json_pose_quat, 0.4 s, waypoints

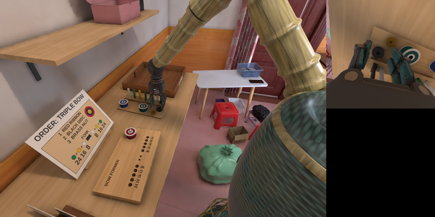R 718 -41 66, -1 0 -100, 84 55 -1, 54. Base. Camera 125 431 646, 59 -51 -63, -66 -75 -2
{"arm": {"position": [0.718, -0.041, 0.066], "rotation": [0.004, -0.475, -0.880, 0.003], "gripper": 0.054}, "base": [0.000, 0.000, 0.000]}

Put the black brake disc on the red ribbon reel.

{"arm": {"position": [0.722, -0.055, 0.047], "rotation": [0.002, -0.502, -0.865, 0.006]}}
